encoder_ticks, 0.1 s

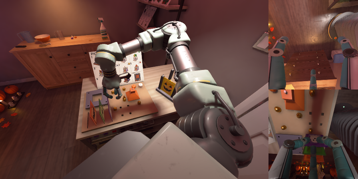R joints 108 44 -109 117 -110 94 92, 436 -201 180, 0 0 -100, -65 76 0, 22, tips 0 -19 146, 17 9 146, -17 10 146. L joints 48 96 -36 116 -124 124 -110, 308 503 236, 0 0 -100, 0 -100 0, 142, tips 0 82 147, 71 -41 147, -71 -41 147. Torso joints 369. Base. Head -40 46. Camera 86 -51 605, 53 -45 -72, -65 -76 0
3272,2547,807,3383,799,3113,3094,22,0,-19,146,17,9,146,-17,10,146,2599,3138,1638,3371,638,3454,797,142,0,82,147,71,-41,147,-71,-41,147,369,0,0,2048,1591,2569

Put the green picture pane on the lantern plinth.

3236,2414,846,3306,804,3115,3189,22,0,-19,146,17,9,146,-16,10,146,2600,3138,1638,3370,639,3454,798,142,0,82,147,71,-41,147,-71,-41,147,369,0,0,2048,1591,2569
